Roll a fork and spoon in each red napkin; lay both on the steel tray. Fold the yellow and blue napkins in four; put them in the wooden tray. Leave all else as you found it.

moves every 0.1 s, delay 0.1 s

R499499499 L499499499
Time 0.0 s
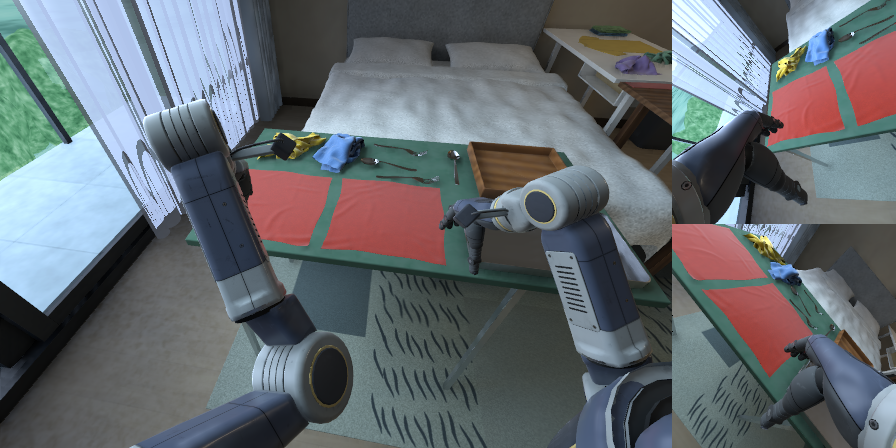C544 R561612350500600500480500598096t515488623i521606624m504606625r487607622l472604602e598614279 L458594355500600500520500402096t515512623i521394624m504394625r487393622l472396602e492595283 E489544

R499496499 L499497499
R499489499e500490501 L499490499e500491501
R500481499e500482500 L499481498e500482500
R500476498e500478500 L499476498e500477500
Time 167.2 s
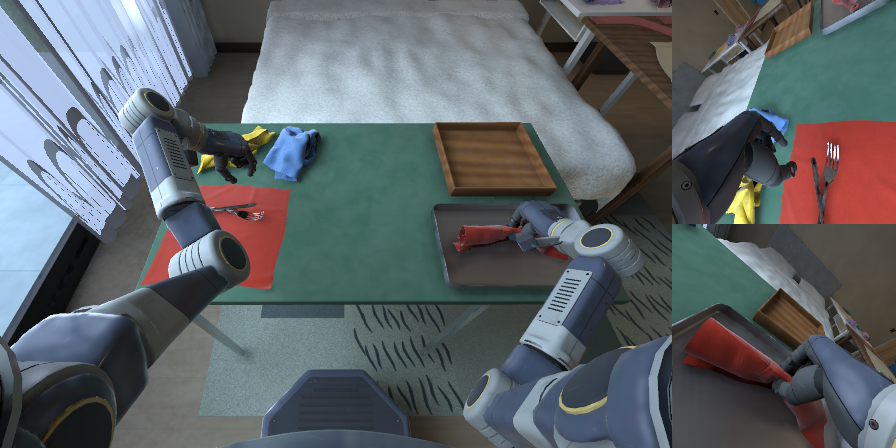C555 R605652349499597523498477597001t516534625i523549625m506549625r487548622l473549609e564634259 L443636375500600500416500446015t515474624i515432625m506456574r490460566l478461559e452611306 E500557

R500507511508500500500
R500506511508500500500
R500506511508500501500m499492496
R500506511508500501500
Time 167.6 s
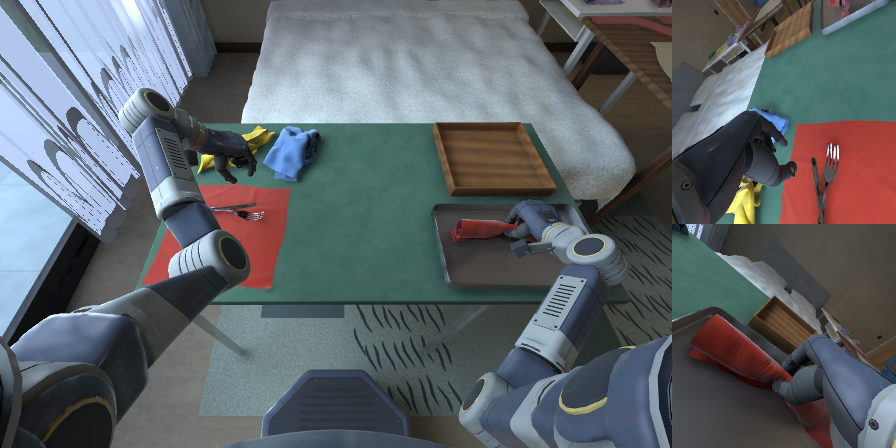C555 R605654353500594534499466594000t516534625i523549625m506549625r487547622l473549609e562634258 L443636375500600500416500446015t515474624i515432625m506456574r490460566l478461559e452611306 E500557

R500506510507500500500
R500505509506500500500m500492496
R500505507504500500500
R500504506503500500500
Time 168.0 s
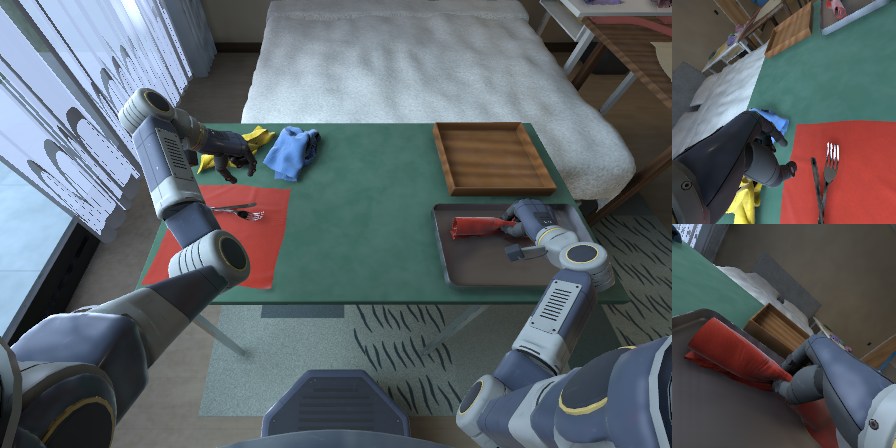C555 R605656357499590544499456590000t516534625i523549625m504548625r487548622l473549609e561634257 L443636375500600500416500446015t515474624i515432625m506456574r490460566l478461559e452611306 E500557

hold
hold
hold
R500500501498500500500
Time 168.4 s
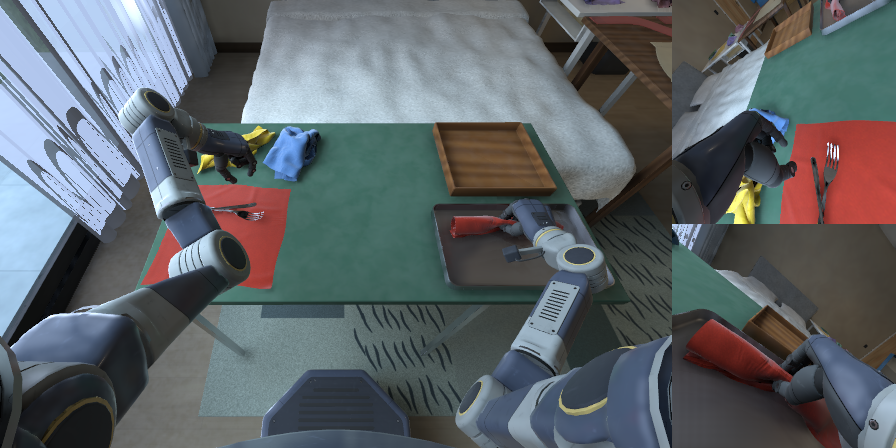C555 R605656358500589545498455589000t516534625i523549625m504548625r487548622l473549609e561634257 L443636375500600500416500446015t515474624i515432625m506456574r490460566l478461559e452611306 E500557

R500497501496501500500
R500493501493501499500
R499491500491501498500
R500489499489501498500
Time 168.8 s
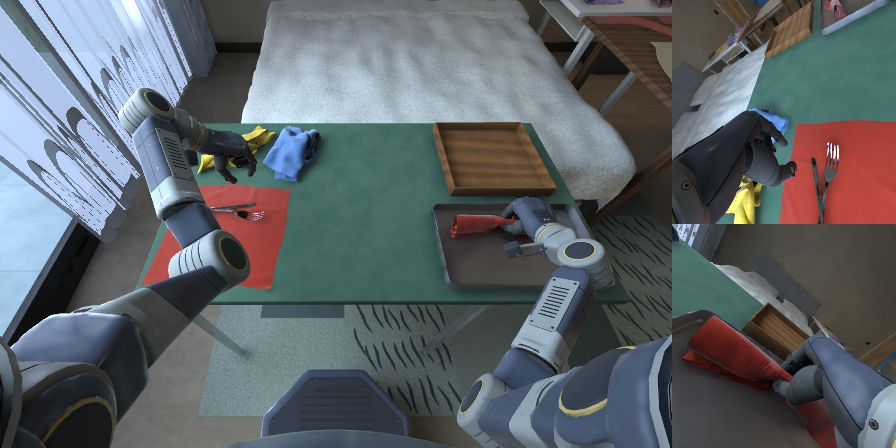C555 R605654357501592539499462592000t516534625i523549625m504549625r487548622l473549609e563634259 L443636375500600500416500446015t515474624i515432625m506456574r490460566l478461559e452611306 E500557

R500488498488501497500
R500488497488501497500
R499490496487501497500t503531486m501491495
R499492495487500497500e509498502
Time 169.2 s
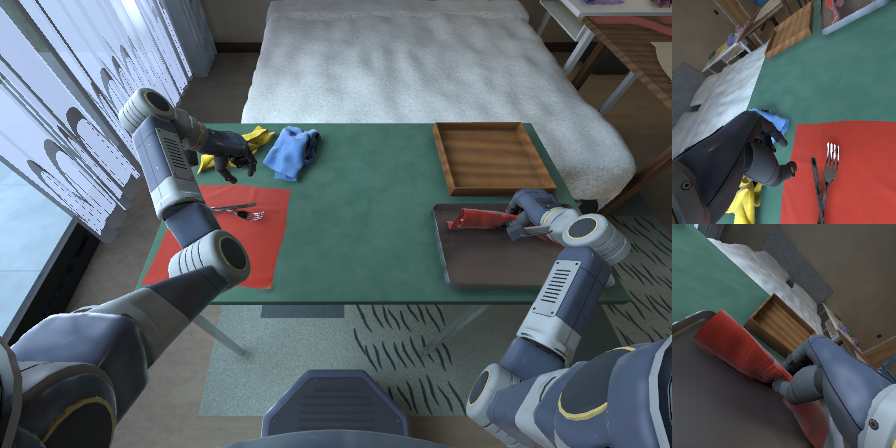C555 R605648355506597522499478598000t516534625i523549625m504549626r487548622l473549609e567633263 L443636375500600500416500446015t515474624i515432625m506456574r490460566l478461559e452611306 E500557

R500494494487500498500
R501495493487500498500
R499496494487500497500
R499496494487500497500
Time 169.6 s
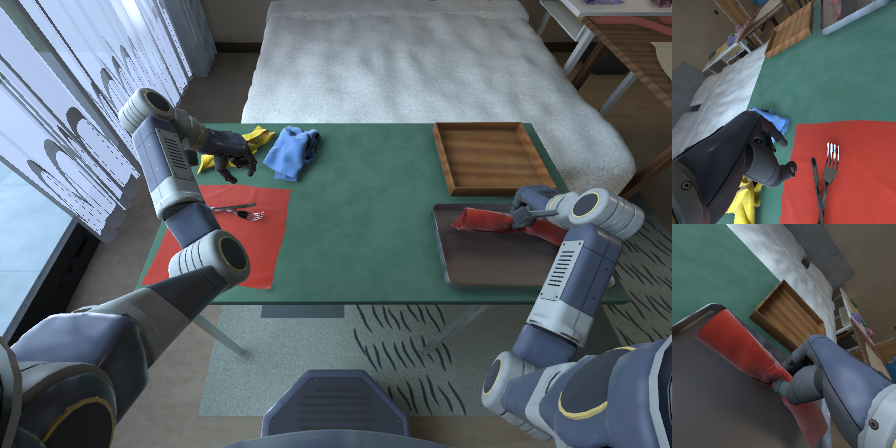C555 R605645350510599503499498600000t516535625i523549625m504549626r487548622l473549609e573631268 L443636375500600500416500446015t515474624i515432625m506456574r490460566l478461559e452611306 E500557

R499496494487500498500
R500496494487500498500
R500497493487500497500
R500497493487499497500
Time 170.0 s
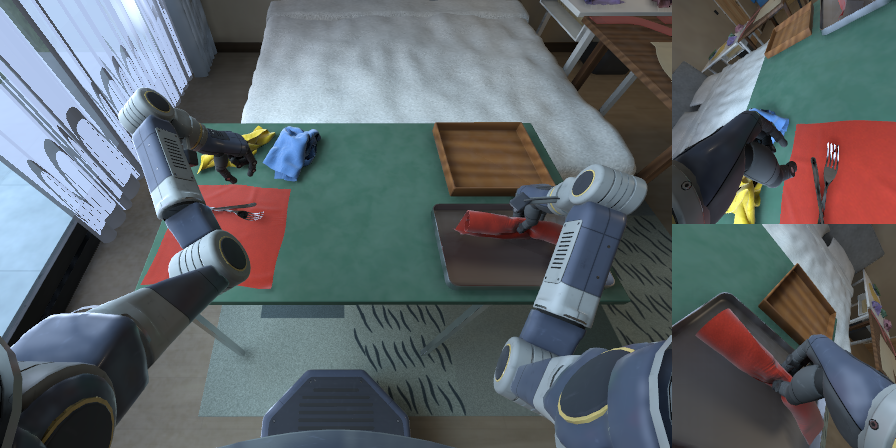C555 R605643346514598484499517599000t516535625i523549625m504549626r487547622l473549609e577628273 L443636375500600500416500446015t515474624i515432625m506456574r490460566l478461559e452611306 E500557

R499498494487499498500
R499500495487500498500
R500501494487500498500
R500502494487499499500
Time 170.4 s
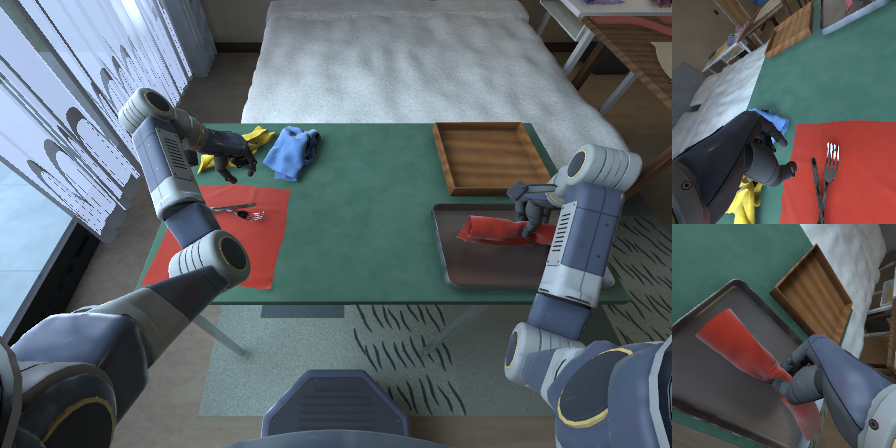C555 R605642342518592465500535593000t516535625i523549625m504549626r487547622l473549609e581625278 L443636375500600500416500446015t515474624i515432625m506456574r490460566l478461559e452611306 E500557

R500503495487499499500
R500504496488499499500
R499504497490499499500
R500503498493499499500
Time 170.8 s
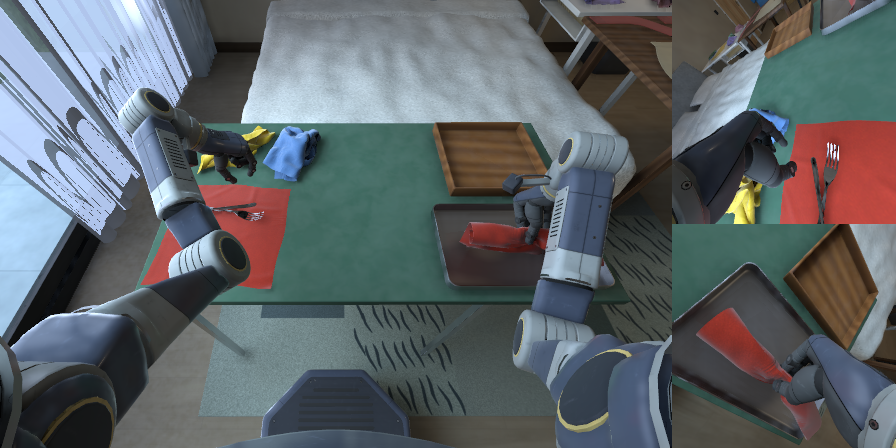C556 R605642338520584449499552585000t516535625i523549625m504550626r487547622l473549609e583622282 L443636375500600500416500446015t515474624i515432625m506456574r490460566l478461559e452611306 E500557

R500502499495500499500
hold
R500501502499500500500
hold
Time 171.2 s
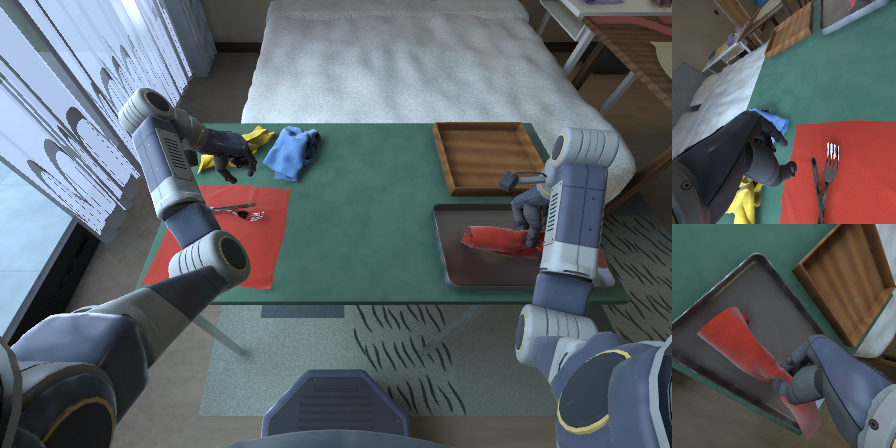C556 R605642336521580444500557582000t516535625i523549625m504550626r487547622l473549609e583622283 L443636375500600500416500446015t515474624i515432625m506456574r490460566l478461559e452611306 E500557

hold
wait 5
R500503503
R500505504
R500507504500500501500
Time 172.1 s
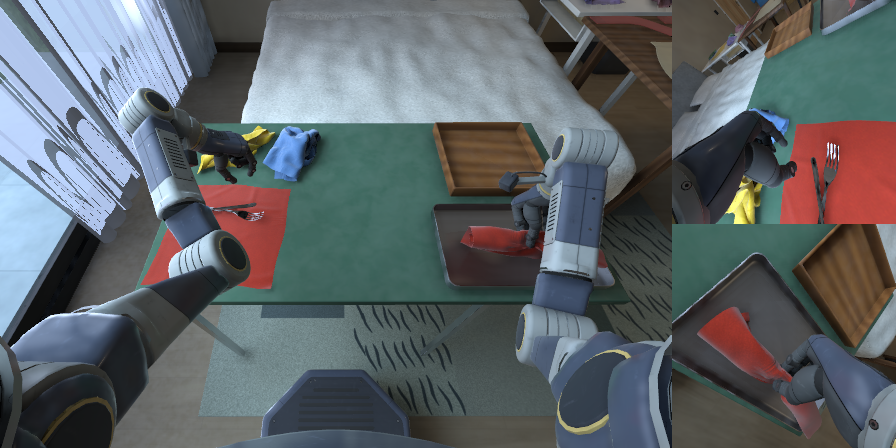C556 R605643337521580444499557582000t516535625i523549625m504550626r487547622l473549609e583622283 L443636375500600500416500446015t515474624i515432625m506456574r490460566l478461559e452611306 E500557

R500508505499501502500
R501510506
R501511507500501502500
R500511507501501502500
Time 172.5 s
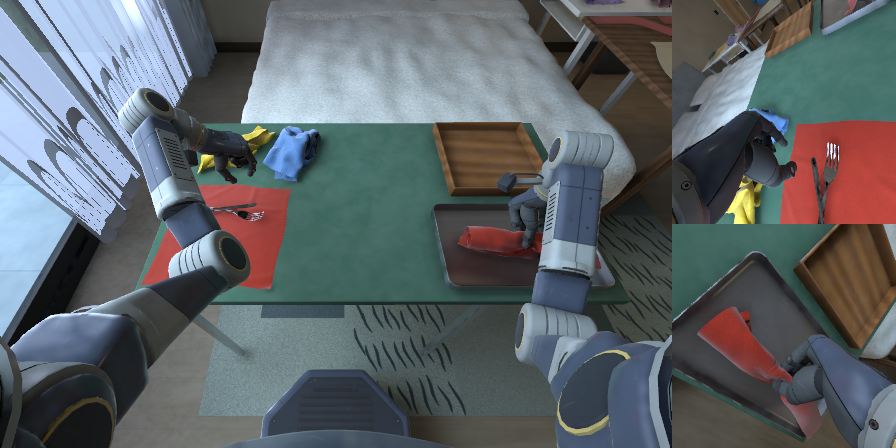C556 R605647338518581444499558582000t516535625i523549625m504550626r487547622l473549609e583622283 L443636375500600500416500446015t515474624i515432625m506456574r490460566l478461559e452611306 E500557

R500510508501501502500
R501509509501501501500
R501508510502501501500
R500508511502501502500
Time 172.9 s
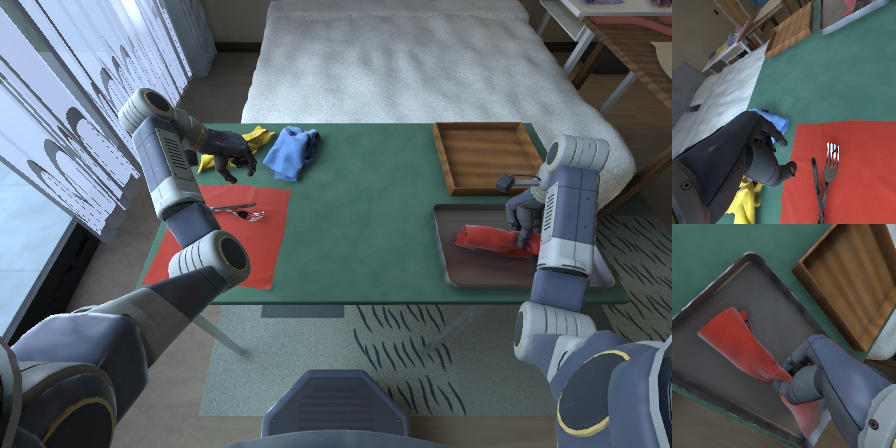C556 R605650341515582445499556583000t516535625i523549625m504550626r487547622l473549609e583622284 L443636375500600500416500446015t515474624i515432625m506456574r490460566l478461559e452611306 E500557

R500508511502501502500
R501507512503501501500
R501506512503501501500
R500505511506501501500
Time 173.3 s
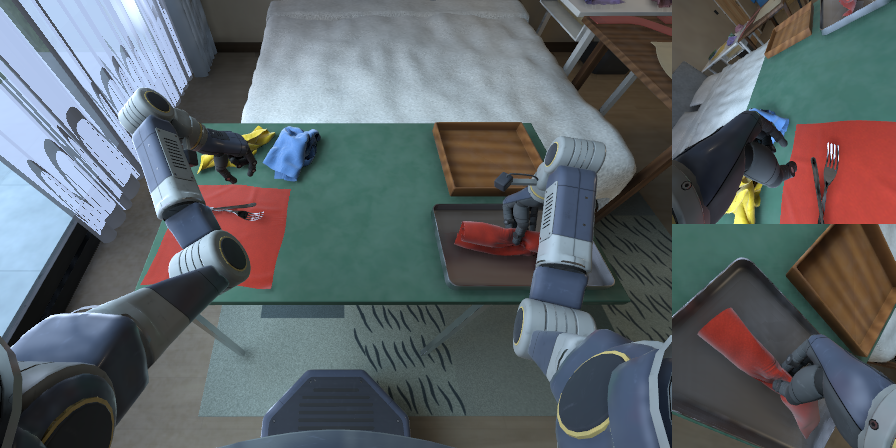C556 R605653345512585448499553585000t516535625i523549625m504550626r487547622l473549609e583621285 L443636375500600500416500446015t515474624i515432625m506456574r490460566l478461559e452611306 E500557

R500505511509500501500
R500504511510500501500
R501504511510500500500
R501504511510500500500
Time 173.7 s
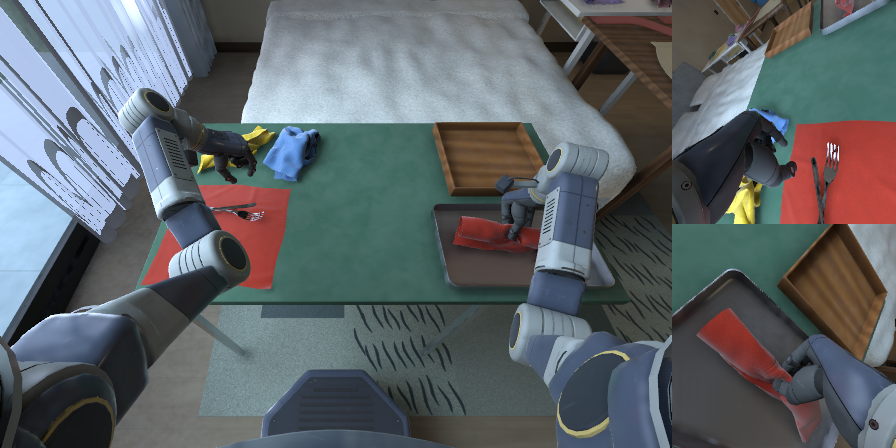C556 R605654350510591460499540592000t516535625i523549625m504550626r487547622l473549609e581623282 L443636375500600500416500446015t515474624i515432625m506456574r490460566l478461559e452611306 E500557

R500504511510500501500
R500503510511501501500
R500504509511501500500
R500503508511500500500
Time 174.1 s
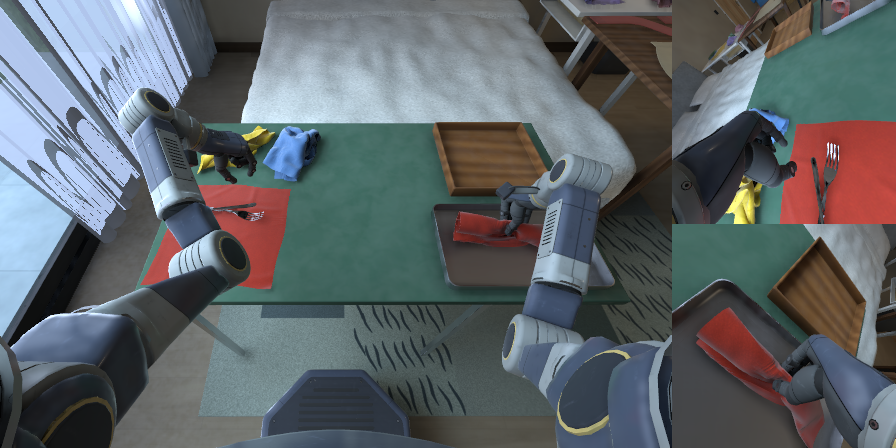C556 R605656354509597475499525597000t516535625i523549625m504549626r487547622l473549609e578626278 L443636375500600500416500446015t515474624i515432625m506456574r490460566l478461559e452611306 E500557

R500502507511500501500
R501503505511500501500
R500503505512500501500
R500503506512500501500
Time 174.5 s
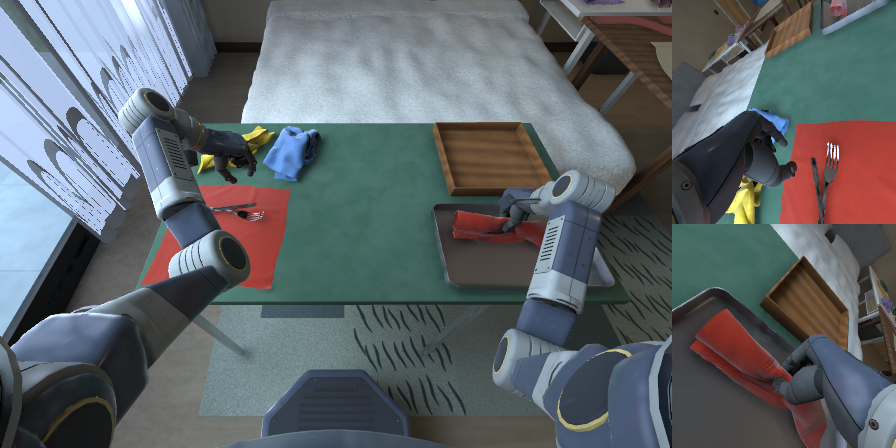C555 R605656356508599493499508600000t516535625i523549625m504549626r487547622l473549609e575629272 L443636375500600500416500446015t515474624i515432625m506456574r490460566l478461559e452611306 E500557

R500503506511500501500
R500503505511500501500
R500503505511499501500
R500503505510499501500
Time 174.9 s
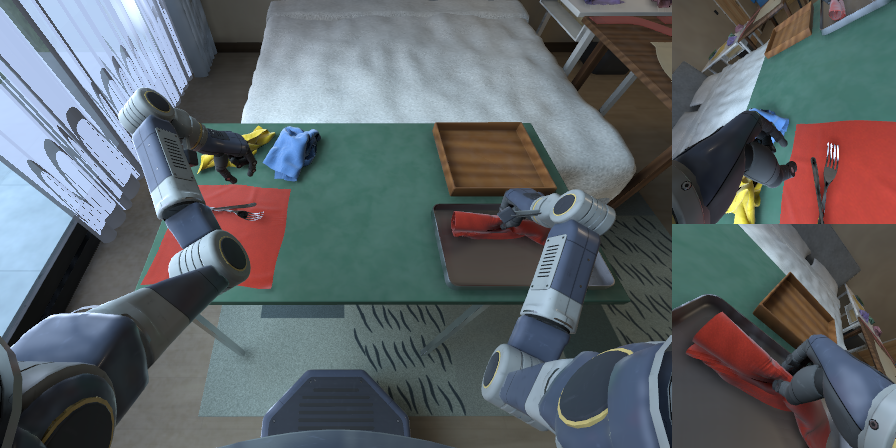C555 R605656358507599510498491600000t516535625i523549625m504549625r487547622l473549609e571631267 L443636375500600500416500446015t515474624i515432625m506456574r490460566l478461559e452611306 E500557

R501503505509500501500
R500503504507500501500
R500503503505500501500
hold
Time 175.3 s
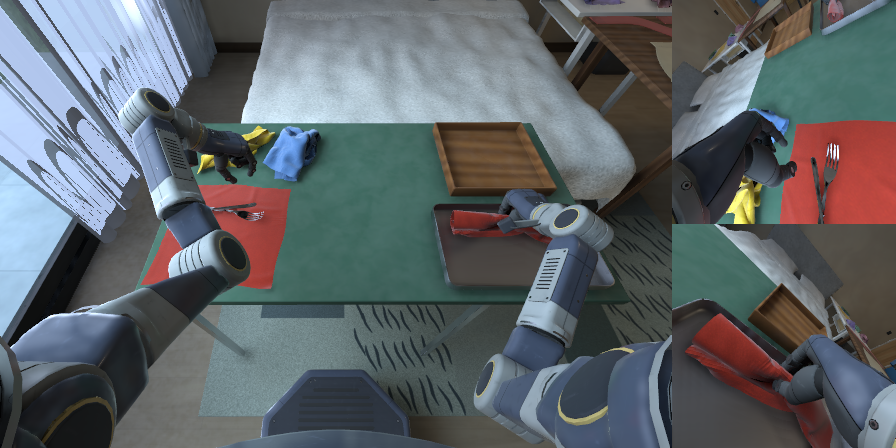C555 R605657360506598520498480598000t516535625i523549625m504549625r487547622l473549609e568632264 L443636375500600500416500446015t515474624i515432625m506456574r490460566l478461559e452611306 E500557

hold
R500502502
hold
R500502502500500501500
R500503502501500501500
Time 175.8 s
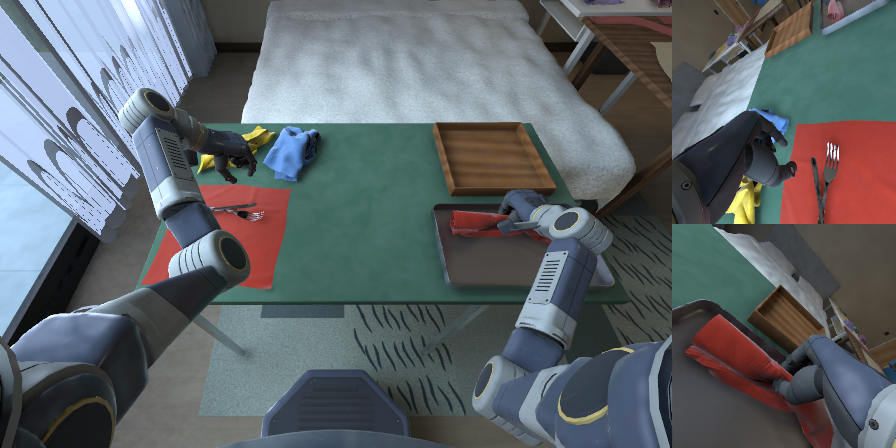C555 R605657360506598521499479598000t516535625i523549625m504549625r487547622l473549609e568632264 L443636375500600500416500446015t515474624i515432625m506456574r490460566l478461559e452611306 E500557

R500503501503500501500
R500504501504499502500
R500504500506499502500
R500506500507499503500
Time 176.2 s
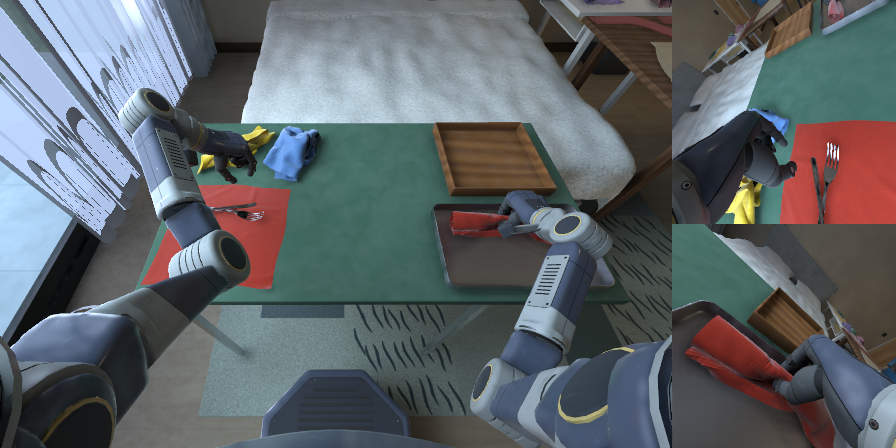C555 R605657360504597526498474597000t516535624i523549625m504549625r487548622l473549609e566633262 L443636375500600500416500446015t515474624i515432625m506456574r490460566l478461559e452611306 E500557

R500505500508500503500
R500505500507500503500
R500505500506499502500
R501505500505499502500
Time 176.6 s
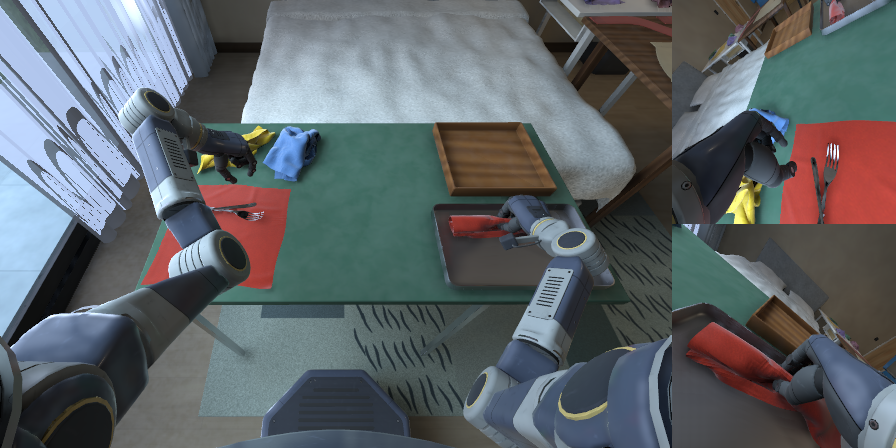C555 R605658359500593536499464593000t516535624i523549625m504549625r487548622l473549609e564634260 L443636375500600500416500446015t515474624i515432625m506456574r490460566l478461559e452611306 E500557

R501504500504500502500
R500503501
hold
hold
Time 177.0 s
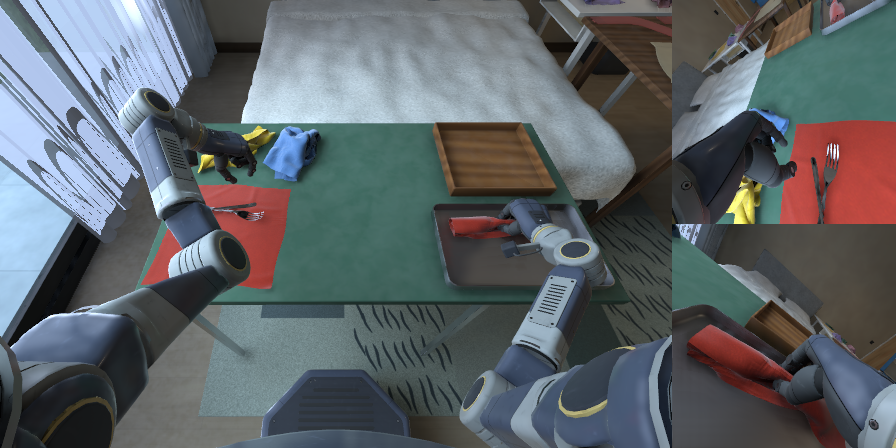C555 R605658359499591541499459591000t516535624i523549625m504549625r487548622l473549609e563634259 L443636375500600500416500446015t515474624i515432625m506456574r490460566l478461559e452611306 E500557

hold
R500503502500500500500t502527489i497485494m500494497r500501500l499501500
Rt500510496i499499499m499507500r499511501l498508501
Rt499489500i501519501m500517500r499521501l498522501
Rt500479501i501525500m500525500r500522500l499524500
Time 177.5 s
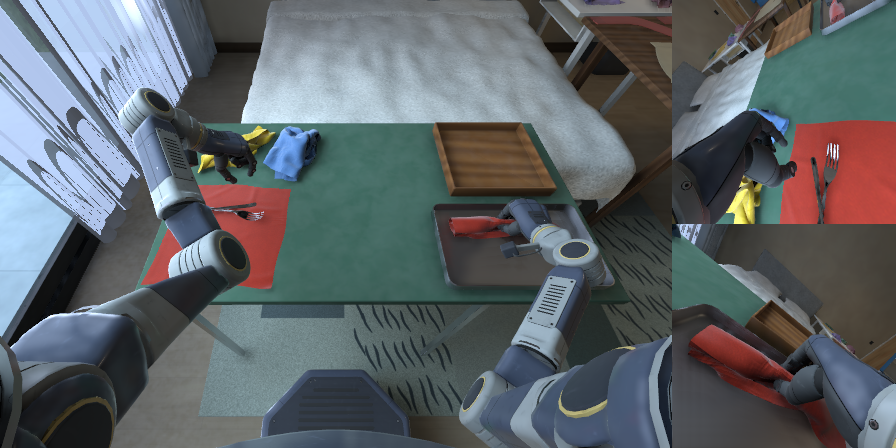C555 R605659359499591541499459591003t515537623i521554626m503556625r486559623l471559610e563634259 L443636375500600500416500446015t515474624i515432625m506456574r490460566l478461559e452611306 E500557

Rt500476501i500523500m501520500r501514499
Rt500477500i499514499m500513500r501510499l501510499
Rt500480500i500505500m500505500r501507499l501506499
Rt500481500i500501500
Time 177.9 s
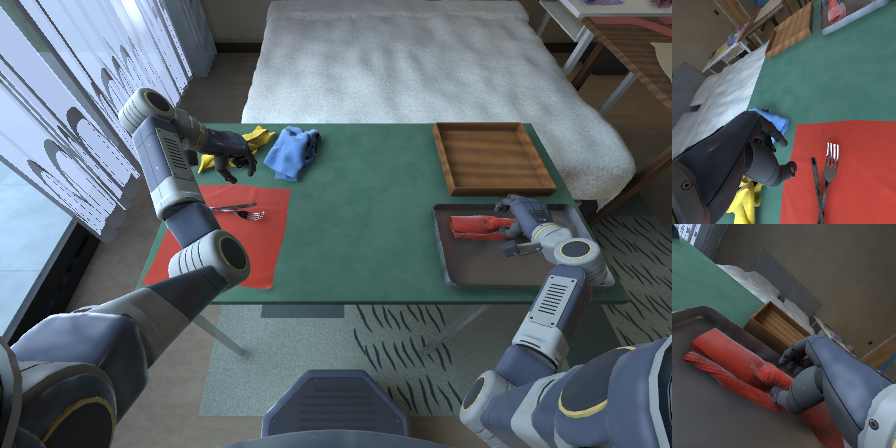C555 R606658359499591541499459591041t515521623i521577626m504577626r487576622l472578609e563634259 L443636376500600500416500446015t515474624i515432625m506456574r490460566l478461559e452611307 E500557

Rt500482501l501502500
hold
Rt499484501
hold
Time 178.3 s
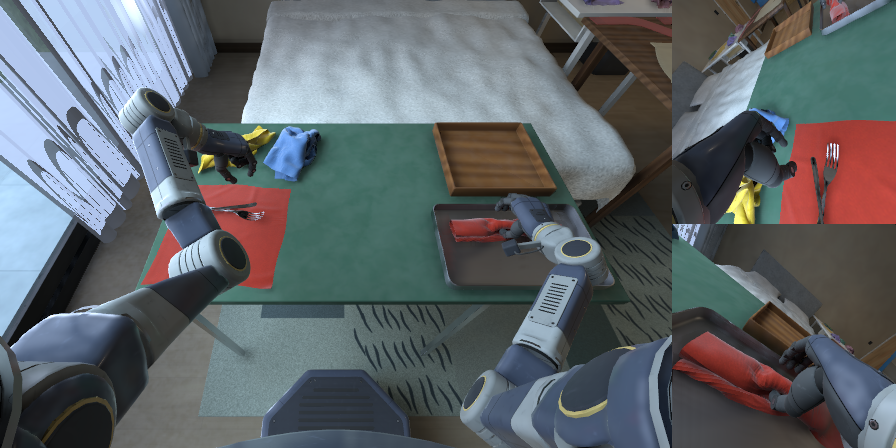C555 R606657359499591541499459591045t516517623i521577626m504577626r488578621l473580609e563634259 L443636376500600500416500446015t515474624i515432625m506456574r490460566l478461559e452611307 E500557

hold
Rt499485501
Rt499485501
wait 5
R500507499498500500500t498485501
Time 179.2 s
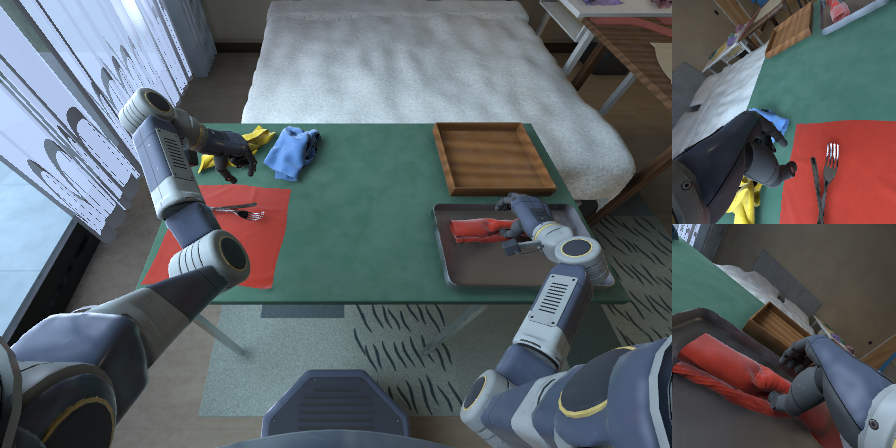C555 R606657360499591541499459591045t515516624i521577626m504577626r488578621l473580609e563634259 L443636376500600500416500446015t515474624i515432625m506456574r490460566l478461559e452611307 E500557

R499503497496500500500
R498498495495500500500
R497493494494500500500
R494487494494500500500t500497500
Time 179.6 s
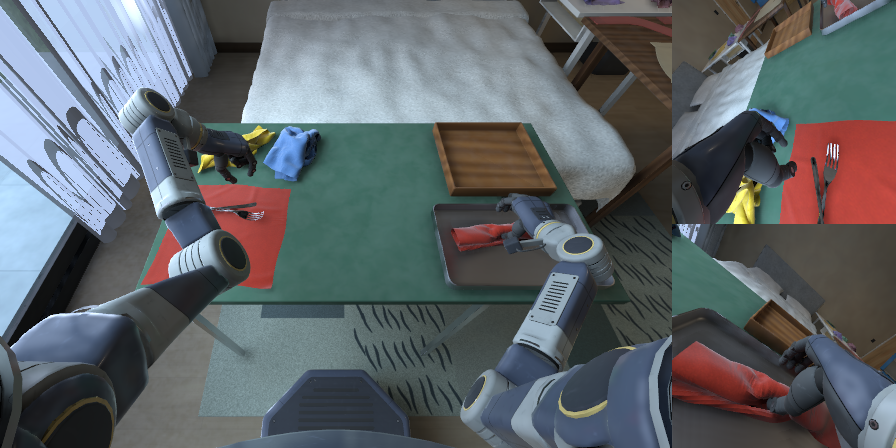C555 R605655357500593536499464593058t513504625i521577626m504577626r488578621l473580609e563634259 L443636375500600500416500446015t515474624i515432625m506456574r490460566l478461559e452611306 E500557

R491484493494500500500t501510500
R488483493494500501500t502513500
R487484494494500501500t501511499
R487485495495500500500t501506499
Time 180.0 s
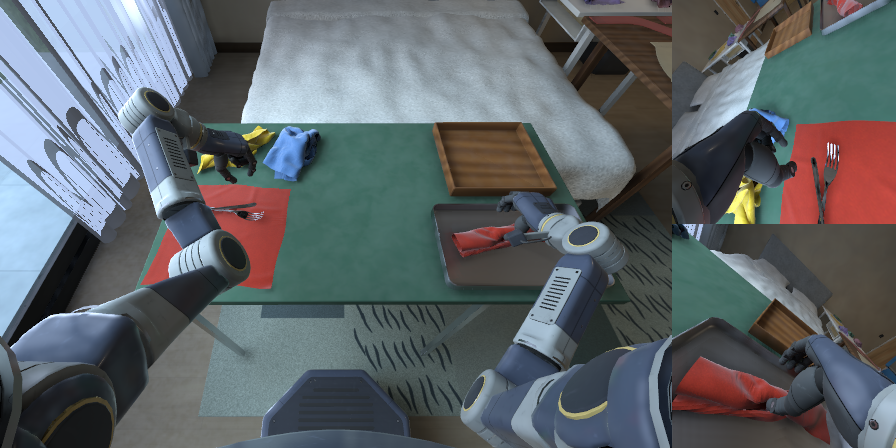C555 R601648353499596527499473596050t515512625i521577626m504577626r488578621l473580609e563634260 L443636375500600500416500446015t515474624i515432625m506456574r490460566l478461559e452611306 E500557

R485487495495499500500
R483489497495499500500
R481491500496499500500
R479495502497498500500
